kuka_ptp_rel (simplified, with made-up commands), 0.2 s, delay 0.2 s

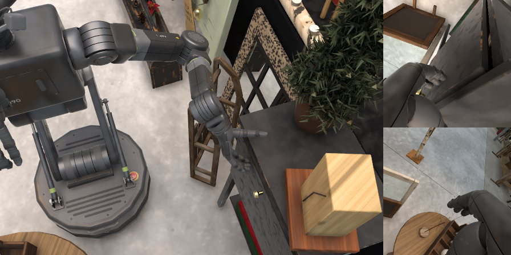R joints 153 9 -88 78 -70 100 -109, 367 40 1315, 0 0 -100, 100 0 0, 96, tips 15 -12 123, 21 106 124, 4 106 125, -13 107 122, -28 104 102. L joints -14 55 29 123 32 -86 -92, 368 577 888, 41 86 -31, -26 44 86, 96, tips 15 12 123, 21 -105 124, 4 -107 125, -12 -107 122, -29 -105 102. Torso joints 242. Camera 773 258 1938, -45 14 -88, 31 95 -1

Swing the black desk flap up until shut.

R: PTP_REL {A1 0.00, A2 -0.06, A3 -0.01, A4 -0.05, A5 -0.01, A6 0.00, A7 -0.01}
L: PTP_REL {A1 -0.01, A2 0.00, A3 0.01, A4 -0.05, A5 0.02, A6 0.04, A7 -0.03}
L: SET_index({index_x 0.2, index_y 1.0, index_z -0.2})
